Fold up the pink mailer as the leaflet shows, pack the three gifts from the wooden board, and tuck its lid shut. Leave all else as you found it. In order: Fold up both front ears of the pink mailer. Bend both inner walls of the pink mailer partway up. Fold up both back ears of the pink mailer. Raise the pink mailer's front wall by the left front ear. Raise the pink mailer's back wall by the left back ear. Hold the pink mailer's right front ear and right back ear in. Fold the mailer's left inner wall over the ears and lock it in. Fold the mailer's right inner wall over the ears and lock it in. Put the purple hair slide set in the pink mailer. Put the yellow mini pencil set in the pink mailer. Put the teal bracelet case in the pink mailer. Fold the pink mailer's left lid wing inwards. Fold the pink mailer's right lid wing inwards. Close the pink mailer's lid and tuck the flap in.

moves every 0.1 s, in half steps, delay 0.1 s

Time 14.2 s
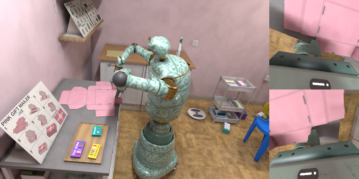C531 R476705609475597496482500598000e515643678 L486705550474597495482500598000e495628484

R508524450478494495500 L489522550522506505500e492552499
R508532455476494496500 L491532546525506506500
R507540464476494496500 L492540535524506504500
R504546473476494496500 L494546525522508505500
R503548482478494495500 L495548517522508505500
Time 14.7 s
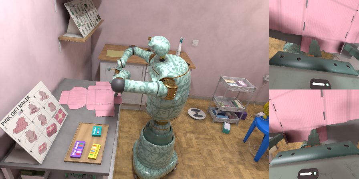C531 R478712596479595476478519596000e513648677 L484712563471595515487481597000e493640485

R503544487479494496500 L499544511521506504500
R502528493486496498500 L501528504514504502500
hold
L500502500501500502500
hold
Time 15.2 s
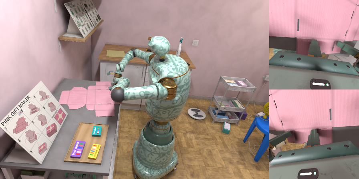C531 R478720593482591462475533591000e516654679 L483720565470591529492467594000e494652479

hold
R499460511506500501500 L501456489496498498500
R494418525511502501500 L503414475490498498500
R486402547513504503500 L504402451487496497500
R477418567514504502500 L504420428486496498500
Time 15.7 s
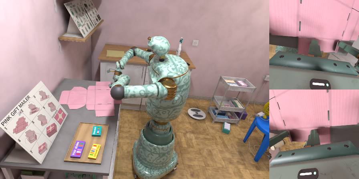C531 R477710597481592467475529593000e519648681 L484709562470592525491471595000e494641476

R464442583514504502500 L497444407486496498500
R456464592514504502500 L491466397485496497500
R450486597514504502500 L486488390486496496500
R444502596515502503500 L481502390485496497500
R440518594515504503500 L476520391485496497500
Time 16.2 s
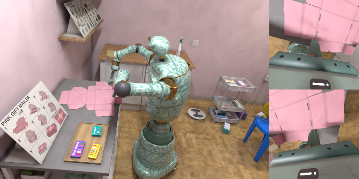C531 R468699617479595477478518596000e526645685 L482699540471595515487481597000e501632461

R438530589515504503500 L474532395485496497500
R438544583514504502500 L473546399485496497500
R444554574513504503500 L473554409485496497500
R454566558514504504500 L476566429487496497500
R467568539514504504500e481514489 L484568454489496499500
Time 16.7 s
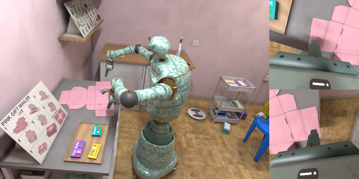C531 R451710640476597490481506598000e524648684 L474710512474597501483495598000e511639444

R481552521e485508491 L491552473492498499500
R490528510504500502500 L496528485
R498512504 L498510494
R500504503 L500504497
hold
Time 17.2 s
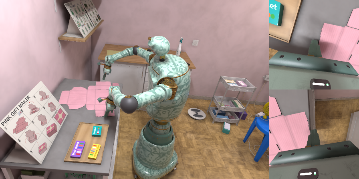C531 R447720644475597495482500598000e522650683 L472720507475597496482499598000e511644444

hold
hold
R500510497 L498510504
R498520494 L496520508
R497518493 L496518511
R499508493 L499510508
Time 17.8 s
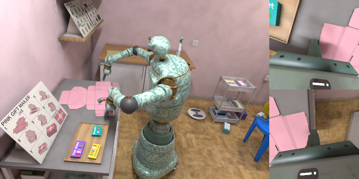C531 R447723644475597495482500598000e520651682 L472723508475597496482499598000e509646446

R502500493 L501502507
R504498492 L501502507
R501498492 L499502508500500500500
R501498494 L498500510
R501490494 L499490508
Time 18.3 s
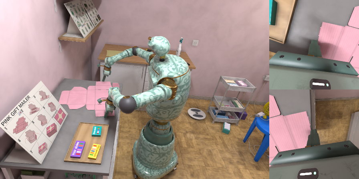C531 R447723642475597496482500598000e520651681 L472723509475597495482500598000e508646447

R502478493 L498480507
R502468490 L499470508
R503466485 L500464513
R503464482 L498460517
R504462476 L498462522
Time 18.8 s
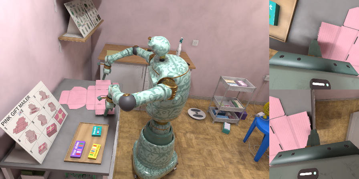C531 R447717641475597496482499598000e520649682 L471717510475597495482501598000e508641448

R506466472 L496464527
R506468467 L495468529
R506474467 L495470532
R507476464 L495476535
R507482461 L494480538
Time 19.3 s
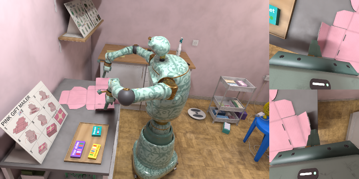C531 R448709636475597496482499598000e519647681 L470709516475597495482501598000e505636452

R506486459 L494486538
R507492458 L493490539
R506496469 L495494532
R500504510 L501504492
R490512554 L510514446
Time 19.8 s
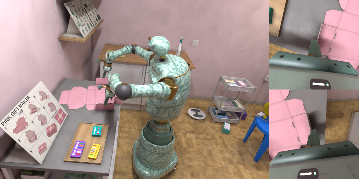C531 R450705626475597496482500598000e515646679 L469705525475597495482500598000e501633460

R486526575 L515530423
R484532569 L511536427
R467506532499500506500 L479506458498500504500
R444474488499500511500e469488481 L444472491498500510500
R432472454500500513500 L423472519497500513500
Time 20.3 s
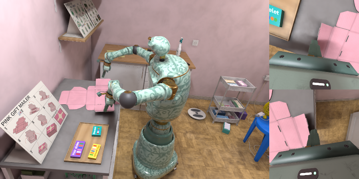C531 R445710640474596495481500598000e520648682 L469710510473596495482500598000e508638447

R434492440500502513500 L417494531497498513500
R442518434497502513500 L422518540497498513500
R450538435497500513500 L430536544497500513500
R467552447497500513500 L452552539499502511500
R481556461499500511500 L470556529499500511500
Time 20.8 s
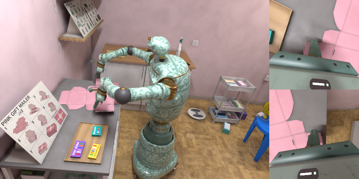C531 R429711626464593494482500598000e507649671 L449711518464593493482501598000e500641459

R494544477499500508500 L487544518499500508500
R499526486 L493526511
R501510494 L497512505
R500504497 L500504503501500502500
hold
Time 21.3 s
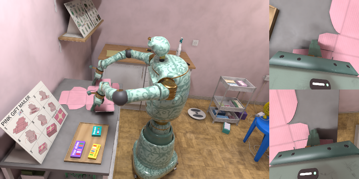C531 R426720620459591493482500598000e504654668 L444720523459591492482500598000e498648465

hold
hold
R501506494498500501500 L499508498
R501514489 L496514498
R502512490 L498514501
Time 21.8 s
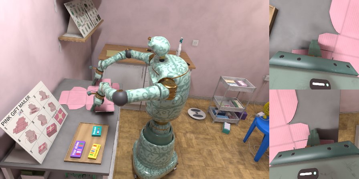C531 R426722619459591492482500598000e503654668 L444721523459591493482500598000e498648465

R502506493 L500506503
R501502494 L499502506
R501502492 L499502508
R502502490 L499502508
R502500490500500500500 L498500510
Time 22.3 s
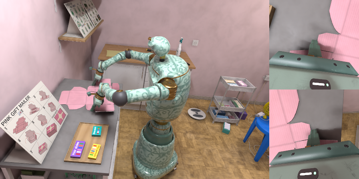C531 R426723617459591493482500598000e503655667 L443723524459591492482500598000e497650467

R501492492 L499490508
R502480490 L499478508501502502500
R503466487 L499468511
R506460482 L500460516
R504460476 L499458524
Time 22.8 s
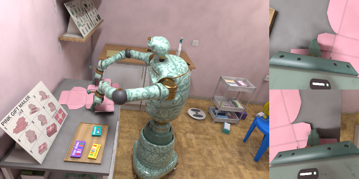C531 R426718616458591494483499598000e503654667 L443718525458591491482501598000e497648467

R505460471 L497458528
R507462464 L495460535
R507466458 L494466541
R508472453 L492472547
R509480447e481484477 L492478550
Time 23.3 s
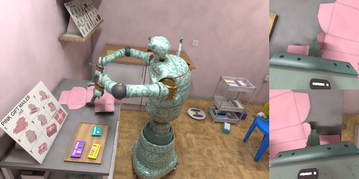C531 R428707608458591494482499598000e500649664 L442707533458590492482501598000e495641474

R509488444 L491486553
R509496444497500500500 L491494556503502500500
R510506443490496498500 L490504557510504500500
R509514444483492495500 L488512556517508502500
R508524450479490496500 L489524550521510504500
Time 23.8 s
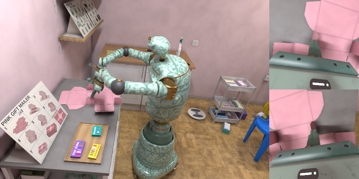C531 R430706594460591487480506598000e496648658 L439706547458591499485495599000e493643483

R508534455478488498500 L492532545522510505500
R507542464479488496500 L493540536522510505500
R504546473479490496500 L496546527521512504500
R503546482479490496500 L495548517521512504500
R503544487479490496500 L498544510521510504500
